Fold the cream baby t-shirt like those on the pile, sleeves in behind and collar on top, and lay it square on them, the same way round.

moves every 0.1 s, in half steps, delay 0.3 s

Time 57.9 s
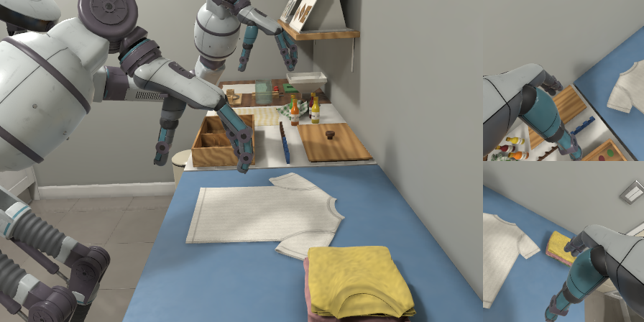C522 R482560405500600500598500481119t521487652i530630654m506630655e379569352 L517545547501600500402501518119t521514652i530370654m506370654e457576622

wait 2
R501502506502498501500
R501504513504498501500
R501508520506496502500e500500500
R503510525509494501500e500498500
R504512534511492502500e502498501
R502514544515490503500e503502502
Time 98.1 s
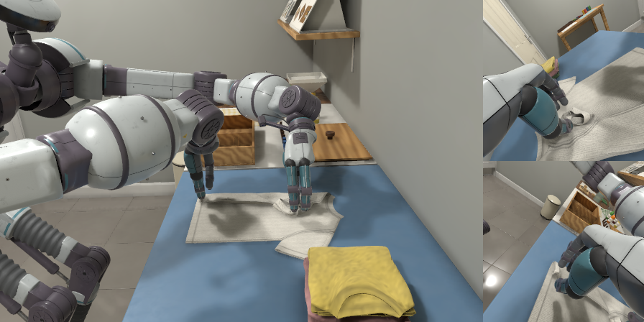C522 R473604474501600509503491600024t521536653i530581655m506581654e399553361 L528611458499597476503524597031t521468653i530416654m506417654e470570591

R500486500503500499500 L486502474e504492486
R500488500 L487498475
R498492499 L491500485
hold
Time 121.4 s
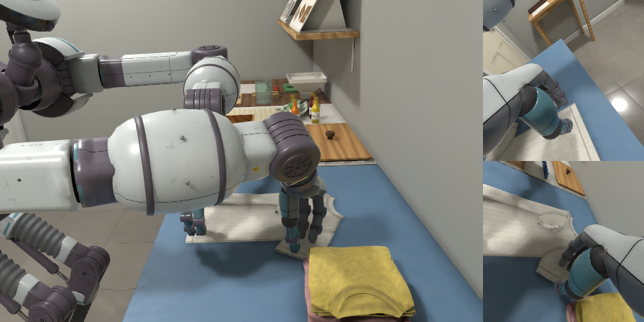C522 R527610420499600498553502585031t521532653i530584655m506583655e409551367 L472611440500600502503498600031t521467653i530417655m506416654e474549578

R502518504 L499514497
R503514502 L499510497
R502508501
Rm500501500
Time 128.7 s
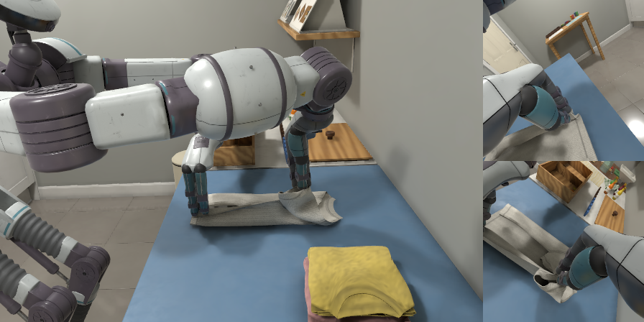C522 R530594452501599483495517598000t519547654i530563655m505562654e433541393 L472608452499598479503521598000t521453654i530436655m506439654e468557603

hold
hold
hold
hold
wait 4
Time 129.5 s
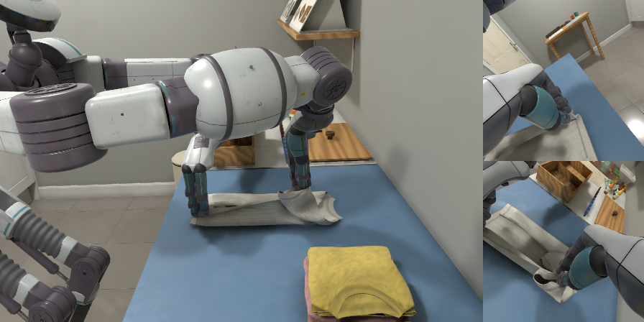C522 R530594452501599483495517598000t519547654i530562655m505562654e433541393 L472608452499598479503521598000t521453654i530436655m506439654e468557603

hold
hold
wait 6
R500506514497492501500 L501502506496500499500
R500510529496482499500 L500502512493500500500
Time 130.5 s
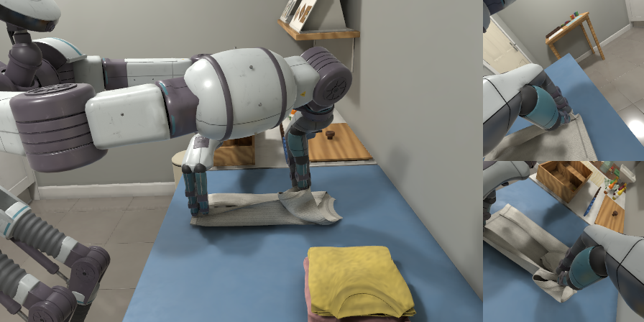C522 R530594452501599483495517598000t519547654i530562655m505562654e433541393 L472608452499598479503521598000t521453654i530436655m506439654e468557603

R500516536496478499500 L501504517493500500500
R502518534496480499500 L502504516493500500500
R499524531494480501500e518498531 L500506512492500502500
R500526529493480500500e516500530 L499506509492500502500
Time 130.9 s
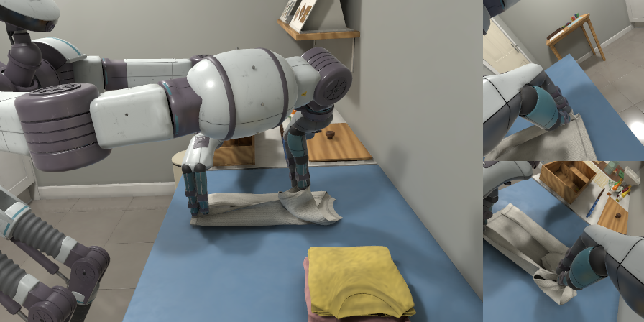C522 R530595456503598482487519597000t519547654i530562655m505562654e435542397 L472608453499597476503524597000t521453654i530436655m506439654e467559606

R500528529494482498500e515508524 L501506510493500500500
R499532528496484499500e512512522 L501508510493500500500
R499534523496486499500 L501508510493500500500
R500532522497486498500 L501508510491500499500
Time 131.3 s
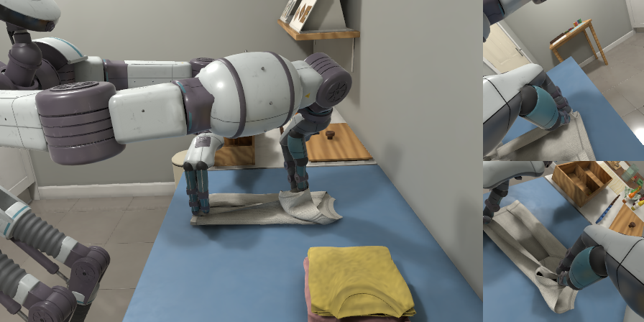C522 R530600462506597478473523594000t519547654i530562655m505562654e439543403 L472609455499595470503530595000t521453654i530436655m506439654e465563610

R500538519497488498500 L499512509492500502500
R501536517497488498500 L501510506492500502500
R500524512 L501506503
R499508504498498499500
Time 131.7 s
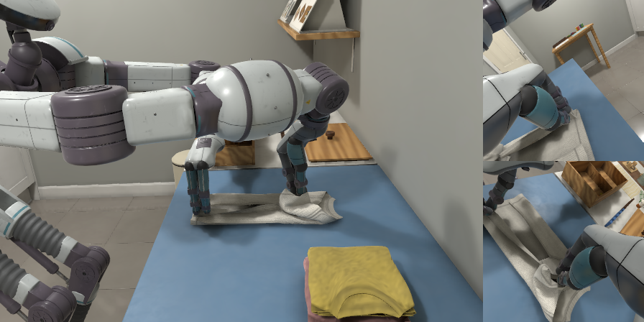C522 R530607467509597476464526590000t519547654i530562655m505562654e441546407 L472611457499594465503535594000t521453654i530436655m506439654e463566614

hold
hold
hold
hold
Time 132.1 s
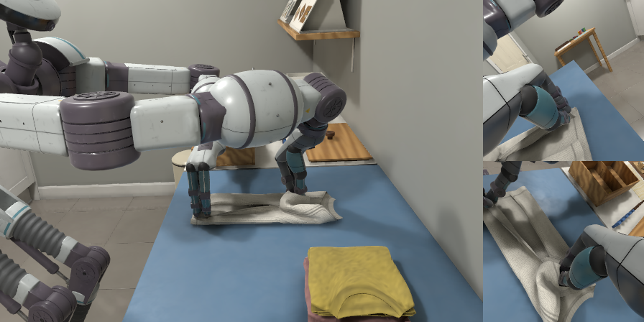C522 R530611469511596475461528588000t519547654i530562655m505562654e442547408 L472612458498593463503537593000t521453653i530436655m506439654e462568615

hold
hold
hold
hold
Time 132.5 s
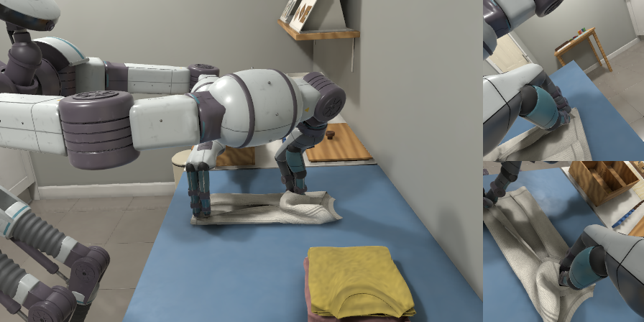C522 R530611469511596475461528588000t519547654i530562655m505562654e442547408 L472612458498593463503537593000t521453653i530436655m506439654e462568615

hold
hold
hold
hold
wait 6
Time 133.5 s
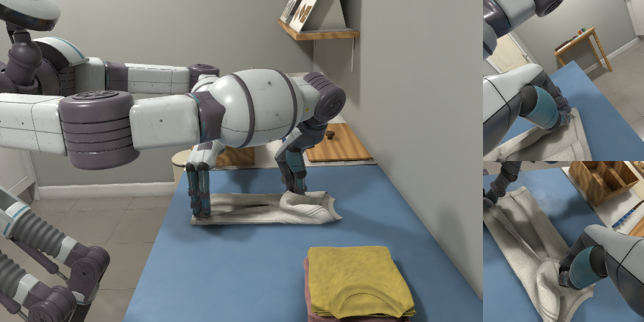C522 R530611469511596475461528588000t519547654i530562655m505562654e442547408 L472612458498593463503537593000t521453653i530436655m506439654e462568615

hold
hold
hold
hold
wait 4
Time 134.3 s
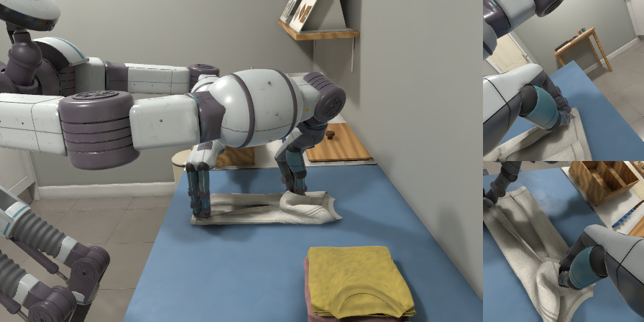C522 R530611469511596475461528588000t519547654i530562655m505562654e442547408 L472612458498593463503537593000t521453653i530436655m506439654e462568615

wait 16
R501496496502506501500 L501498496503500499500
R500492488503510502500 L499494490507500500500
R500488486504514501500 L499492487510500499500
R500490486504514501500 L497492486510500499500
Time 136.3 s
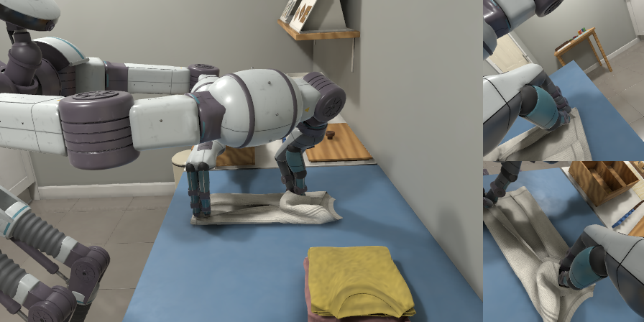C522 R530611469511596475461527588000t519547654i530562655m505562654e442547408 L472612458498593463503537593000t521453653i530436655m506439654e462568615

R499498490506514502500e492496483 L499496487508500498500
R499506490505512503500e494500487 L501502491507500500500e510486480
R499510490503510502500 L501508491e508490484
R500508493504508501500 L501504491504500501500e505490484
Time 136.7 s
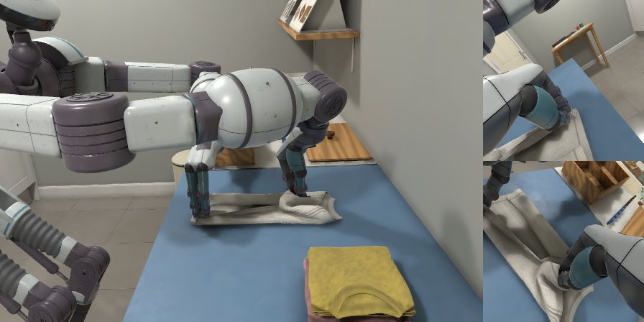C522 R530609466508597477470524592000t519547654i530562655m505562654e440547404 L472611455499595469503531595000t521453654i530436655m506439654e465564610

R499506494 L499506494
R499502497
hold
hold
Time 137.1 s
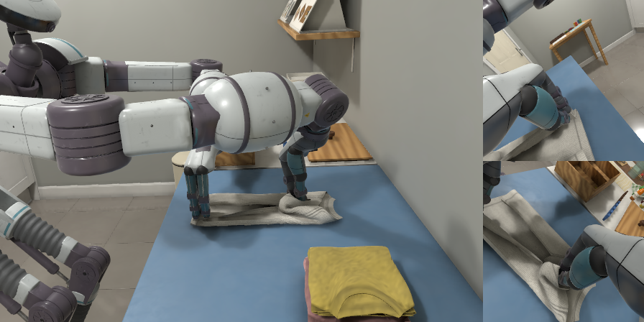C522 R530611464505598480476521595000t519547654i530562655m505562654e439548402 L472612454499596472503528596000t521453654i530436655m506439654e466562607

hold
hold
hold
hold
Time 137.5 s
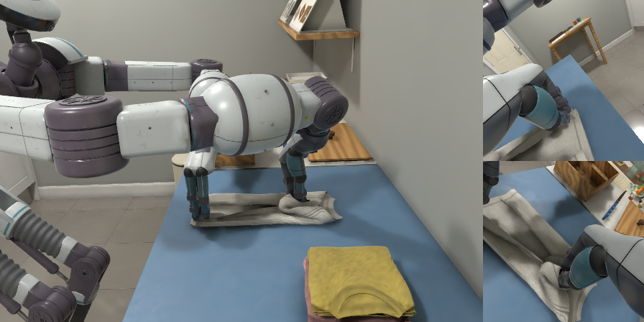C522 R530611464505598480476521595000t518547654i530562655m505563654e439548402 L472612454499596472503528596000t521453654i530436655m506439654e466563607

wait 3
R501500503502502501500t504516494i499491496m501497498 L499500502t502485495i499511496m500502498
R499500504502504501500t504507497i500500499m501504499 L499500504t502495498i500501499m500495500
R498500506504504501500t503496499i500512501m500511500 L498498506t501505499i500490499m500487500
R498500506t503494500i500515501m500513501 L498498506t501509500i500487499m500485501
R498500503503504499500t503492500i499511499m500510501 L499498504t501510500i500486499
R499500504503504502500t501495500i500508499 L501498506t500506500i500493500
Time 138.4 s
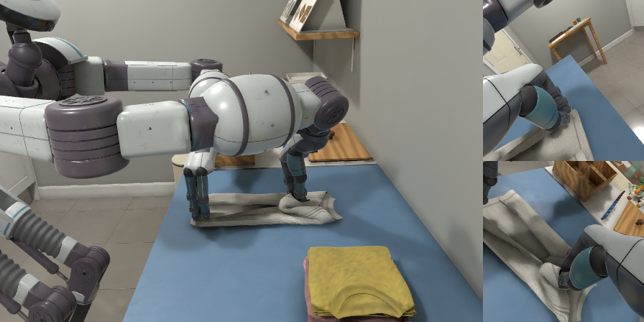C522 R530611465504598481477520595000t518546654i530561654m506565653e439548402 L472612454499596472503528596000t520453653i530435655m506436654e466563608

R498494506508506503500 L501492506506500499500t500502500
R500486512512508503500i500502500 L501484506513500499500
R498480511513510502500 L499478504514500500500
R498478511513510502500 L499476504514500500500t500499500
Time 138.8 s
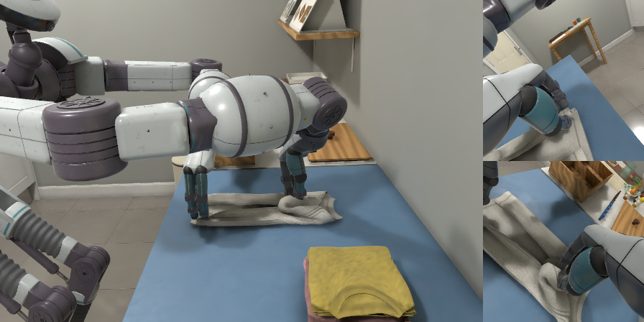C522 R530610466503599483480517596016t521540653i530575654m506576654e438549401 L472611456499596473503527596020t521462653i530422654m506423655e466562609

R498472511513514502500 L501472506514498500500
R501464510512518500500 L503462507514496500500e507450485
R501460506510520499500 L502458508516496501500
R502462504510518499500 L502458508514496500500
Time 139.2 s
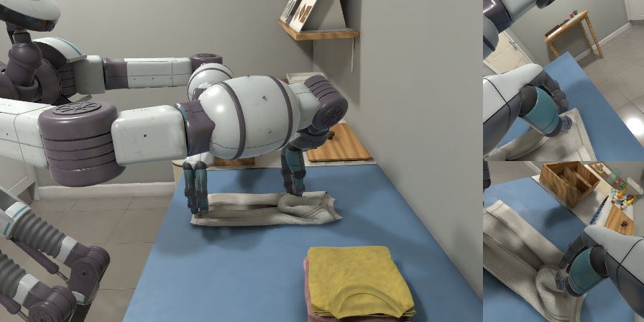C522 R529606469501600492486508599016t522540653i530576654m506577654e437550399 L472607457499598482503518598019t521462653i530422654m506423655e467555606

R501476503507510500500 L502472504510498499500
R502492501
Re498494499 L502500501
hold
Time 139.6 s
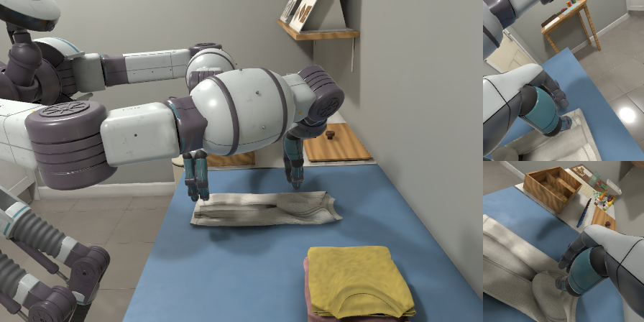C522 R529598470500600499499501600016t522540653i530576654m506577654e434549395 L472599459500600492500508600019t521462653i530422654m506423655e468546603

hold
hold
R498514484500508500500t500499500i500501500m500501500
R497526472500516500500t500497500i500503500m500503500
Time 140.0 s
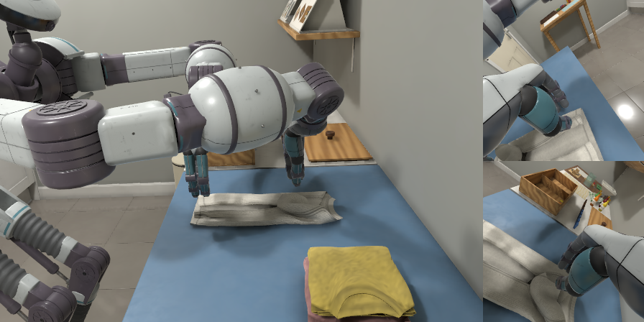C522 R530598470500600500499500600016t522540653i530576654m506577654e434548395 L473599459500600493500507600019t521462653i530422654m506423655e468546603

R496534462500520500500
R496530466500520500500
R497528479500514500500
R497524493500508500500e490504486
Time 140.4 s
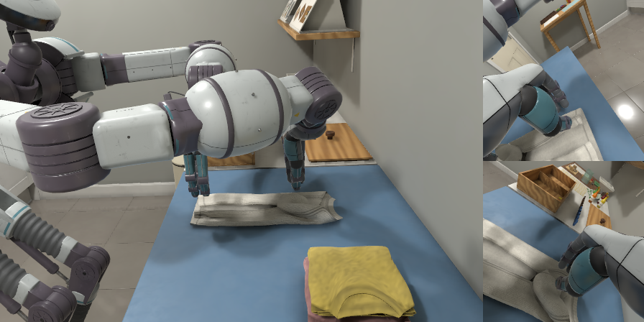C522 R529602467500600500506500600020t522538653i530578654m506578654e431550390 L473599459500600493500507600019t521462653i530422654m506423655e468546603

R499522502500506500500
R501522503
R501520503501504498500
R499522502501504498500
